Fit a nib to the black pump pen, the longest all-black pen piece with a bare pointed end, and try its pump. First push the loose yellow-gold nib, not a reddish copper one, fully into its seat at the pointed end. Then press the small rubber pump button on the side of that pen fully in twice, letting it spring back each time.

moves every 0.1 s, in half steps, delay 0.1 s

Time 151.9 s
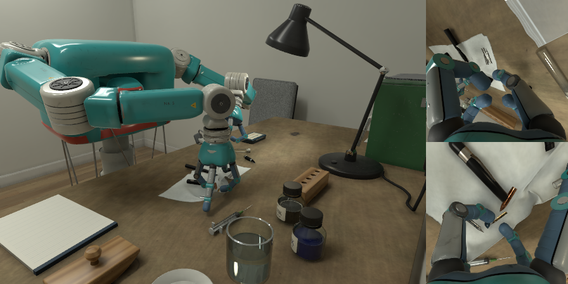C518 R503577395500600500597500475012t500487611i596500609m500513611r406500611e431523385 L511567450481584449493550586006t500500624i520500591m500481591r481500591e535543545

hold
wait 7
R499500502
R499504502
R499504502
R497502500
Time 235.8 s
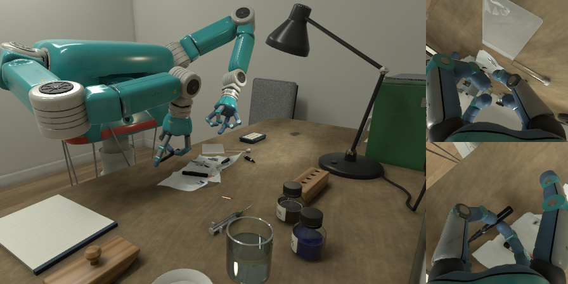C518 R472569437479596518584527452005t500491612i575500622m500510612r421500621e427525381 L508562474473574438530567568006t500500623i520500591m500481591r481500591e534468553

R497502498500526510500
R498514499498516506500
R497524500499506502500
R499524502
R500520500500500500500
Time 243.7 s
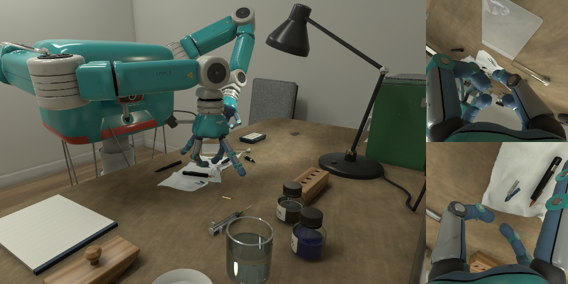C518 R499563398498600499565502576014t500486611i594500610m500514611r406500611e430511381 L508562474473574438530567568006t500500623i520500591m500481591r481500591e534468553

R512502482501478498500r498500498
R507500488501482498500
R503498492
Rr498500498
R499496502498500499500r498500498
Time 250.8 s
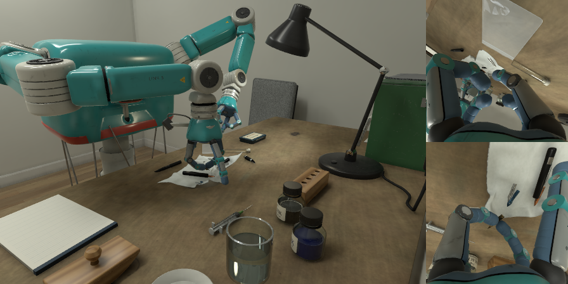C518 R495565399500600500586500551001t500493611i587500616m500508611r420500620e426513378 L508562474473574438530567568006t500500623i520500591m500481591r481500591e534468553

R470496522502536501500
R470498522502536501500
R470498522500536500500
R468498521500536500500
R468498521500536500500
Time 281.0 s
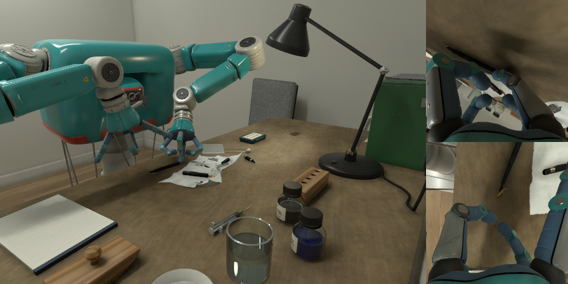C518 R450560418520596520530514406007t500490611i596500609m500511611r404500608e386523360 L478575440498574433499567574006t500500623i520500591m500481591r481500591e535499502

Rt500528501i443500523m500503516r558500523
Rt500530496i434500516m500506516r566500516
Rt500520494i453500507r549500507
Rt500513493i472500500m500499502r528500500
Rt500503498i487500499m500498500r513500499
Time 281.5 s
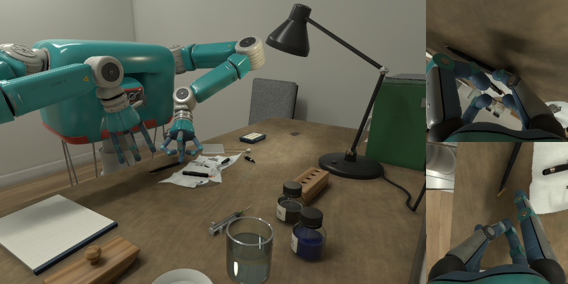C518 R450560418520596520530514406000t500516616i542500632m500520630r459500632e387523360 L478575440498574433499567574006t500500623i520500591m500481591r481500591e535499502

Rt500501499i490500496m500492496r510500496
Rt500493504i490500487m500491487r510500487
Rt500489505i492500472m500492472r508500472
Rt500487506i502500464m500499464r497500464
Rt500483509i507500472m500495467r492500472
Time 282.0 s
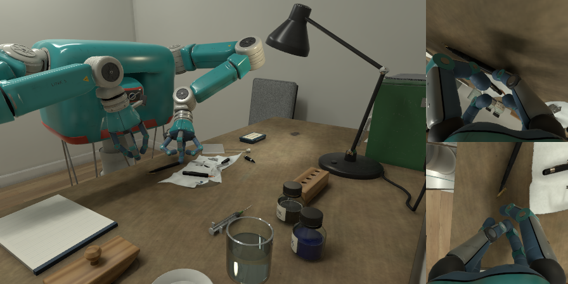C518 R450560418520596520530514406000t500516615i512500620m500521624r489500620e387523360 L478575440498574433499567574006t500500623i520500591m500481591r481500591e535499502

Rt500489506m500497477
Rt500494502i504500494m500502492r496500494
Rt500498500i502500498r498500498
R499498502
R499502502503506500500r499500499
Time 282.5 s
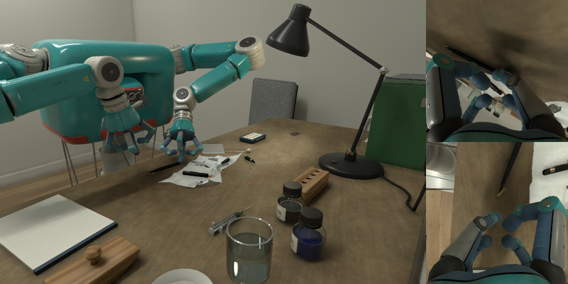C518 R450560418520596520530514406004t500501623i518500592m500518591r481500592e387523360 L478575440498574433499567574006t500500623i520500591m500481591r481500591e535499502

R500506503506512499500
R500510503510518500500
R502512504513522500500
R502516504514528498500e480516502
R503518505514532498500
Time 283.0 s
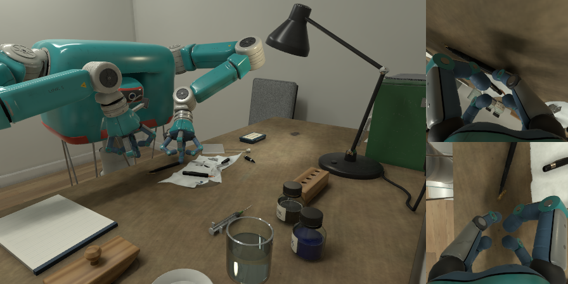C518 R451562419522595523521519404005t500500623i519500591m500519591r481500591e384526360 L478575440498574433499567574006t500500623i520500591m500481591r481500591e535499502

R503518505516532500500
R503518505517532498500
R502518504516532500500
R501518506516528500500
R502514507511522499500
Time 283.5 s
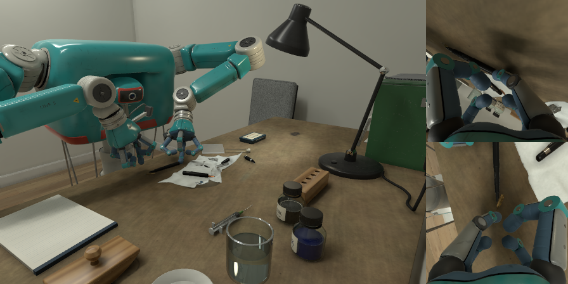C518 R452568420531590529489534407005t500500623i519500591m500519591r481500591e378532361 L478575440498574433499567574006t500500623i520500591m500481591r481500591e535499502

R502508504508518499500
R500504503506512499500
R499504502504508501500
R499502502503504500500
hold
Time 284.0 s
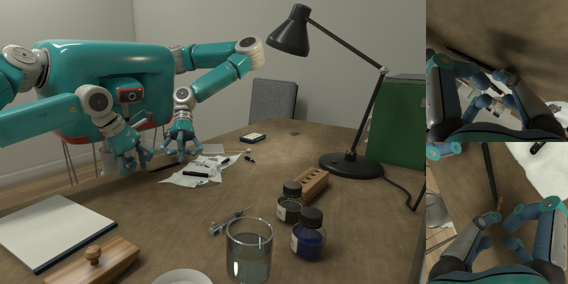C518 R453571421536588532475542413005t500500623i519500591m500519591r481500591e375536363 L478575440498574433499567574006t500500623i520500591m500481591r481500591e535499502

hold
R505506504
R509514505
R508514503
R502510501
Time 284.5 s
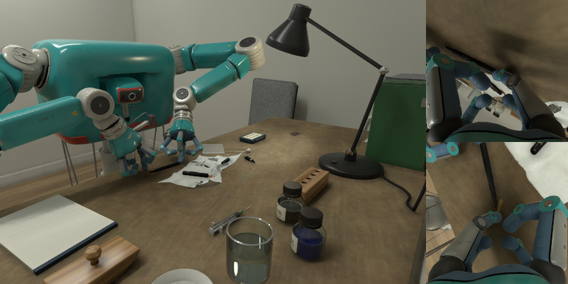C518 R454573421537587532475542413005t500500623i519500591m500519591r481500591e375538363 L478575440498574433499567574006t500500623i520500591m500481591r481500591e535499502

R499508502
R499506502
hold
R499500502
R499500502
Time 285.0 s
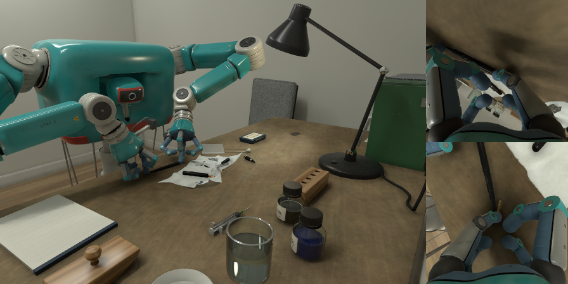C518 R454576422537587532475542413005t500500623i519500591m500519591r481500591e375539364 L478575440498574433499567574006t500500623i520500591m500481591r481500591e535499502

hold
hold
R496498499
R494498498
R492498497
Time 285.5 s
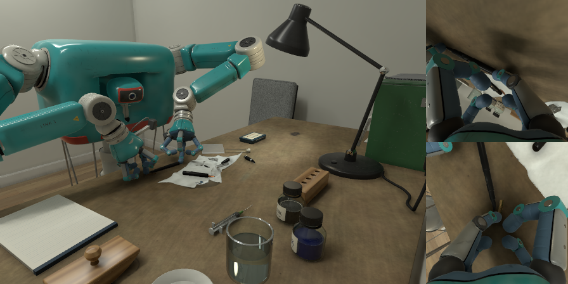C518 R454576422537587532475542413006t500500623i519500591m500519591r481500591e375539364 L478575440498574433499567574006t500500623i520500591m500481591r481500591e535499502

R489498494
R488498493t500501500
R485498493
R487498494
R489498494
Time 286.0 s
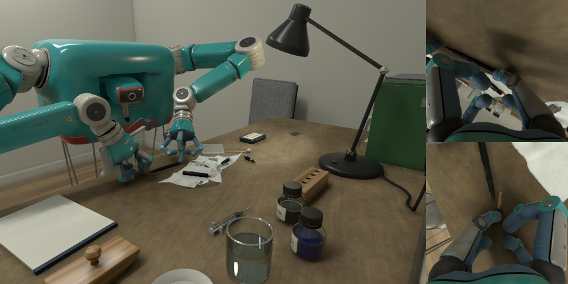C518 R451576420537587532475542413006t500499624i519500591m500519591r481500591e371538364 L478575440498574433499567574006t500500623i520500591m500481591r481500591e535499502

hold
R497498500
Rt500502499
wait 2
R499494502 L500494503
R499488502 L503490505
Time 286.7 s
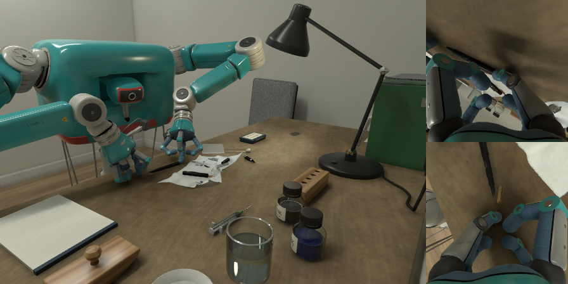C518 R450576419537587532475542413005t500500623i519500591m500519591r481500591e369537363 L478575440498574433499567574006t500500623i520500591m500481591r481500591e535499502

R500480500t500499500 L502484504
R500478500 L497482498
R499484502 L484486488
L475492480
L475496480
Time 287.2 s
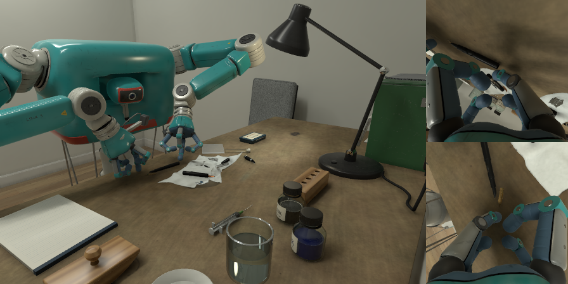C518 R450572419537587532475542413005t500500623i519500591m500519591r481500591e370535363 L477572440498574433499567574006t500500623i520500591m500481591r481500591e534496502

L480502484
L489504491
L496504499
L499502502
hold
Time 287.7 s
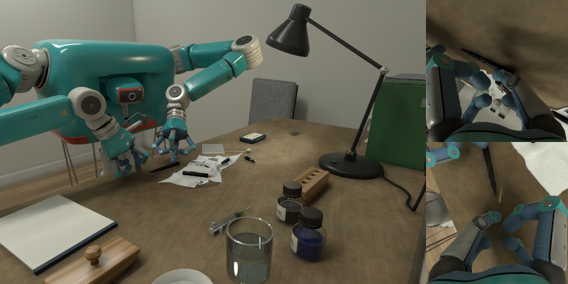C518 R450572419537587532475542413006t500500623i519500591m500519591r481500591e370535363 L473573436498574433499567574006t500500623i520500591m500481591r481500591e532498497

L500500500
hold
Lt500501501
hold
Lt500502501
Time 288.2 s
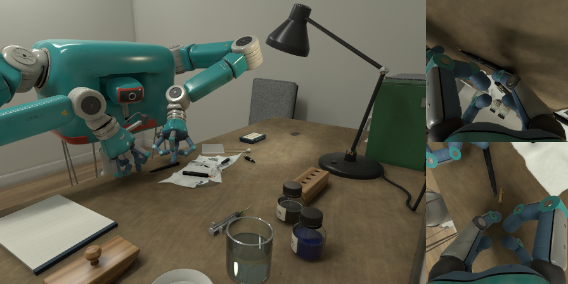C518 R450572419537587532475542413006t500500623i519500591m500519591r481500591e370535363 L473573436498574433499567574005t500499622i520500591m500481591r481500591e532499496

hold
Lt500503501
L500498500
L501498498
L502498497t500503502
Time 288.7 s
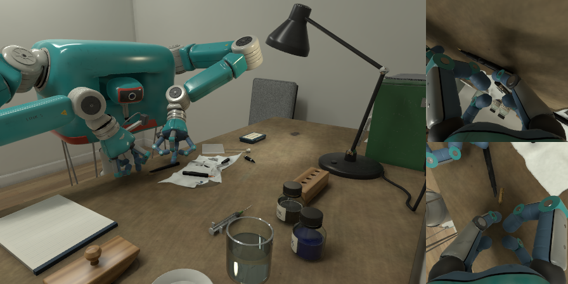C518 R450572419537587532475542413006t500500623i519500591m500519591r481500591e370535363 L473573436498574433499567574005t500499622i520500591m500481591r481500591e532499497

R500498500 L504500495
L504500495
L502498497t500504502
L502498497
hold
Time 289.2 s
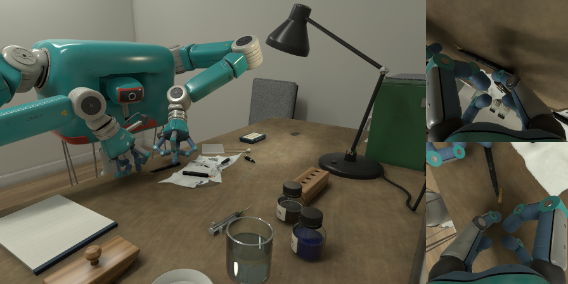C518 R450572419537587532475542413006t500500623i519500591m500519591r481500591e370535363 L474573435498574433499567574005t500499623i520500591m500481591r481500591e532498497

L501500498
Lt500504503
Lt500505503
hold
hold
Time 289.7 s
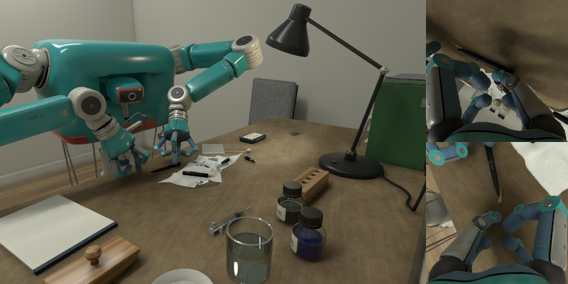C518 R450572419537587532475542413006t500500623i519500591m500519591r481500591e370536363 L474573434498574433499567574005t500499623i520500591m500481591r481500591e532498497

R492484491 L499494502
R486470482 L499490502
R487466477500494500500 L497484500t500505502
R491468475501486498500 L497480500t500503501e498476499
R495478473504478498500e482472494 L499478502503500500500t500498499
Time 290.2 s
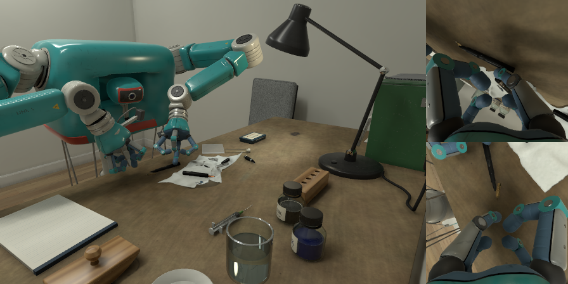C518 R448568416537587532476542413006t500500623i519500591m500519591r481500591e367531361 L474572434498574433499567574008t500503625i520500591m500481591r481500591e532497497

R500486474505470497500 L499480502506500499500t500496498
R504488475505466497500 L499480502511502499500
R504490475505466497500 L500486503518502496500
R504488475505466497500 L503486502525502494500
R503488477505464497500 L503484505531504494500
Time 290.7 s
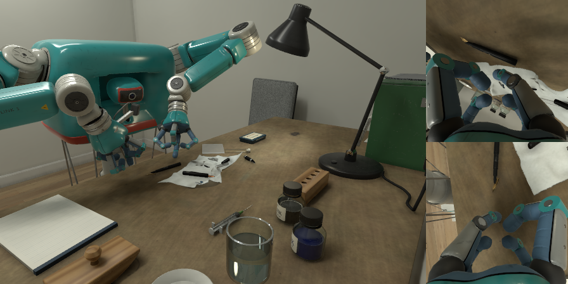C518 R448564409528585545502547412006t500500623i519500591m500519591r481500591e365527360 L474567435498580440501560580007t500501624i520500591m500481591r481500591e529486496

R505488478505464497500 L502482507534504496500
R503490477505466497500 L502482504534504496500
R503490480505472497500 L502482504533504493500
R502492484502478497500 L503482505533502493500
R501494493501488498500 L501482506534502496500
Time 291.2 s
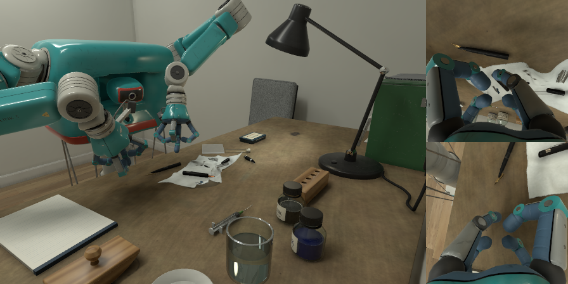C518 R449562403515581556528551418006t500500623i519500591m500519591r481500591e370527360 L475564436501593463506537593006t500501624i520500591m500481591r481500591e517468491

R500496500500496500500 L501482506534504496500
R499498502 L499486507529504495500
L498488506522502497500
L499492504514502498500
hold
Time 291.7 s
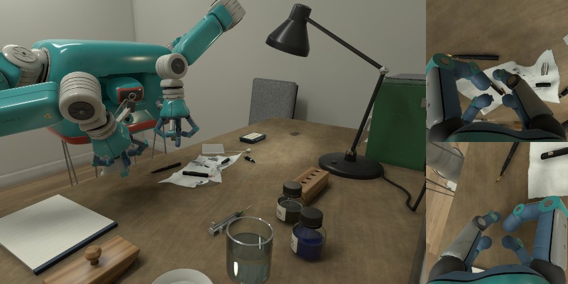C518 R449561402512581558535551421006t500500623i519500591m500519591r481500591e372528360 L476560438504600493509507599006t500501624i520500591m500481591r481500591e513467488

hold
Li500500501r500500501
Lt500510504i503500510m500497510r497500510
Lt500534507i517500526m500483526r483500526
Lt500552505i539500532m500461532r461500532
Lt500556499i548500523m500452523r452500523
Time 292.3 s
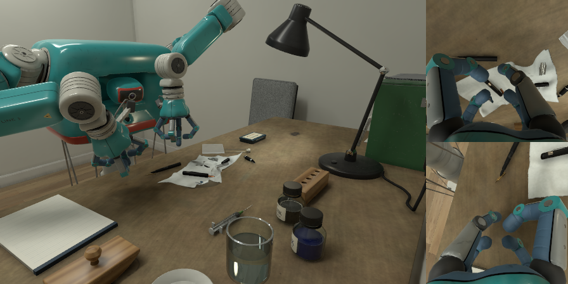C518 R449561402512581558535551421006t500500623i519500591m500519591r481500591e372528360 L476560438505600495510505599020t500511627i523500601m500478601r477500601e513468487

Lt500544493i536500509m500464509r464500509
Li519500500m500481500r481500500
Li508500498m500491498r492500498
Lt500504498m500495499
R499496502498494496500 L498498499497492500500t500497499i497500499m500503499r503500499
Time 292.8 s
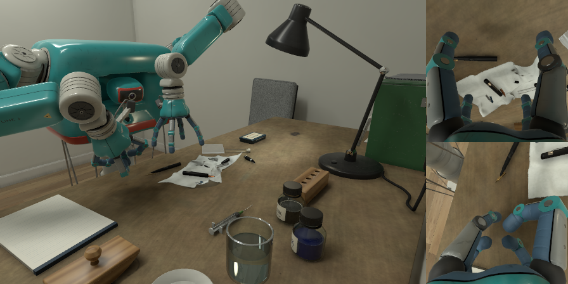C518 R449561402512581558535551421006t500500623i519500591m500519591r481500591e372528360 L476560438505600495510505599126t500572624i571500624m500429624r429500624e513468487

R499496502494466475500 L498498499496456502500t500488500i489500500m500512500r511500500e488486498
R500498500490436454500 L499498502496418505500i488500500r512500500
R497498500489422446500 L499496502496400505500t500489500i489500500m500511500r511500500e477478497
R499498502488420444500 L499498502496396505500t500493499i489500499m500511499r511500499
R499498502488420442500 L499498502496396505500t500495500i489500500m500511500r511500500e472476496
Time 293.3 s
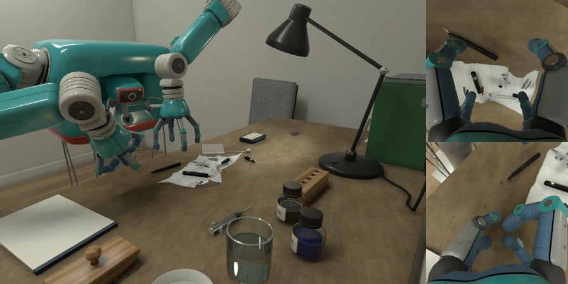C518 R449561402511581558575532441006t500500623i519500591m500519591r481500591e372530361 L476560438505600494460507591106t500560624i559500624m500441623r441500624e510464487

R499498502488420442500 L499496502496396505500t500495500i489500500m500511500r511500500
R499498502486420443500 L499496502495396506500t500494500i488500500m500512500r512500500
R500496500486420443500 L499498502495396506500t500493500i488500500m500512500r512500500e465474495
R499498502488418442500 L499498502496396505500t500492500i488500500m500512500r512500500
R497498500488418442500 L499496502495396503500t500491500i488500500m500512500r512500500
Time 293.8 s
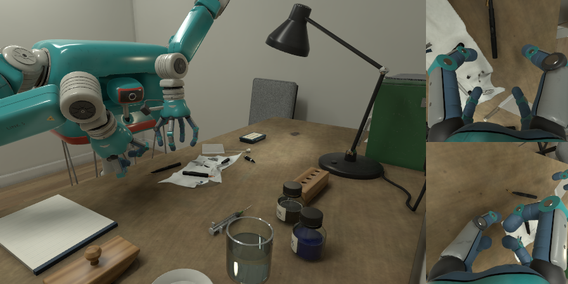C518 R449561402512581558595473518006t500500623i519500591m500519591r481500591e373535362 L476560438504600495400505507078t500550624i542500623m500459623r458500623e502458486

R499498502486420443500 L499498502495396503500t500491500i488500500m500512500r512500500
R500496503488420444500 L500498500496396505500t500490500i488500500m500512500r512500500e455480492
R499498502488420444500 L500498500496396505500t500488500i495500500m500505500r506500500
R500498500488426447500 L499498502495396503500t500487500i494500500m500506500r506500500
R499498502493454467500 L499498502493396505500t500487500
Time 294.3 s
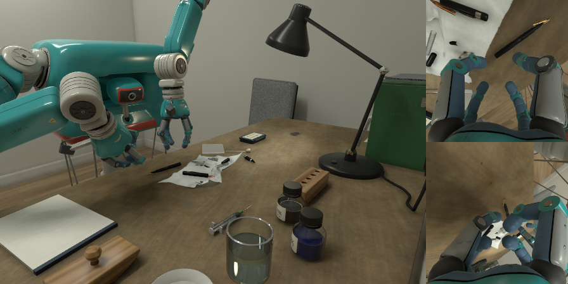C518 R449561402511581558533442575006t500500623i519500591m500519591r481500591e374539364 L476560438505600495439499421049t500535624i528500623m500472623r473500623e490452484

R499496502497484488500 L499496502495396506500t500492498i486500496m500514496r513500496
L499498502496398505500t500496500i498500500m500502500r502500500
R500496500500500500500 L499498502496398505500t500498500
L499498502496396505500
R499498502 L500496500495396503500e467496497
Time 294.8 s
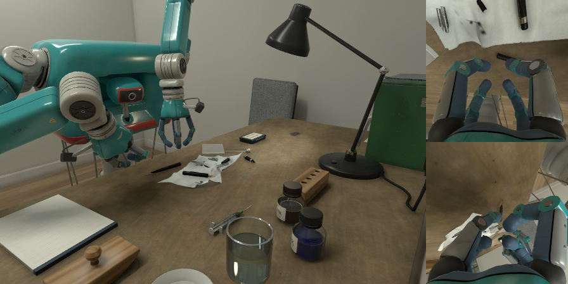C518 R449561402512581558516441579006t500500623i519500591m500519591r481500591e374540364 L476560438504600494522494403032t500525623i521500623m500479623r479500623e479448483

L500496500495398503500e487498500
L499498502496398505500e498500499
L499498502495396506500e498500499
L499498502496404505500e500500500
L498498503498440503500
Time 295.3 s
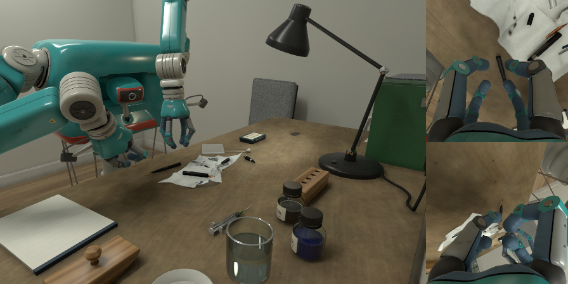C518 R449561402512581558516441579006t500500623i519500591m500519591r481500591e374540365 L476560438505600494596494473034t500524623i524500623m500477623r477500623e474448483

L499498502
hold
L500498500500500500500
Le508502499
L499496502e524504501
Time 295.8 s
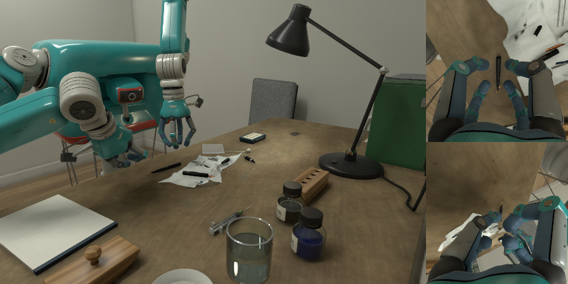C518 R449561402512581558516441579006t500500623i519500591m500519591r481500591e374540364 L476560438504600494599495491034t500524623i524500623m500477623r477500623e474448483

Le542506505
L499498502e550510504
Le555514505
Le559518506
Le562524506
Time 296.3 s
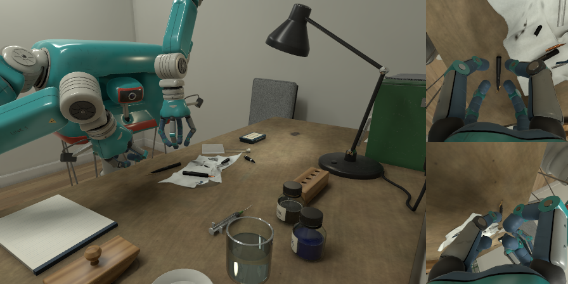C518 R449561402512581558516441579006t500500623i519500591m500519591r481500591e374540365 L476560438504600494599495491034t500524623i524500623m500477623r477500623e485450484

Le563530507
L497496500e566538507
Le568544508
Le568550508
Le565558508
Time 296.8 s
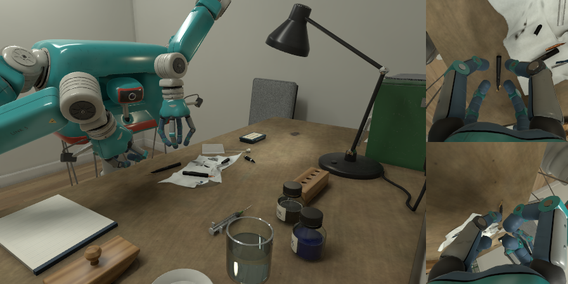C518 R449561402512581558517441579006t500500623i519500591m500519591r481500591e374540364 L476560438504600495599495491034t500524623i524500623m500477623r477500623e503459486

Le556560506
L500498500
Le512514502
hold
hold
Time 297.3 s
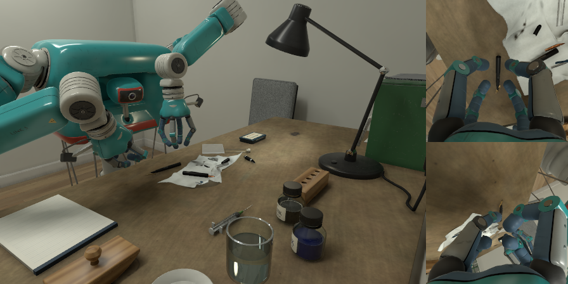C518 R449561402512581558516441579006t500500623i519500591m500519591r481500591e374540364 L476560438505600495599495491034t500524623i524500623m500477623r477500623e514470487

hold
L495512493503502502500t500497499i497500499m500503499r503500499
L493526487508502506500t500492497i489500496m500511496r511500496
L494532485511502509500t500496498i495500498m500505498r505500498
L493530487509502507500t500492497i488500495m500512495r512500495
